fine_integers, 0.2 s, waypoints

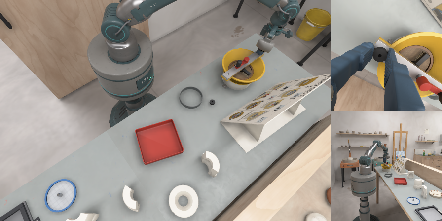R 615 393 149, -1 0 -100, 4 -100 0, 26. Base. Camera 640 -478 928, -26 36 -90, 82 58 0
61456,39300,14885,31363,669,-117,2627,0,0,0

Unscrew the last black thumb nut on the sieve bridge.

61884,39428,14811,30964,5444,7,3642,8,7,0
